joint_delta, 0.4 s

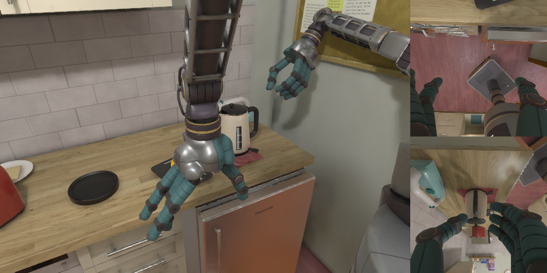R joints 108 74 111 62 120 -99 7, 361 -861 264, 46 44 -77, -70 72 -1, 60, tips 0 -45 232, 37 43 235, 0 43 234, -37 42 235. L joints -39 51 -1 108 -25 36 105, 497 -195 123, -1 1 -100, -71 -70 0, 202, tips 0 120 232, 37 -164 207, 0 -117 234, -37 -164 206. Torso joints 242. Camera 327 312 640, 28 -83 -48, -95 -30 -3

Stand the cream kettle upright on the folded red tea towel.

R497494497492507494495501t500500500i500499500m500500500r500500500 L498497499501501500499500t500500500m500500500r500500501 T498
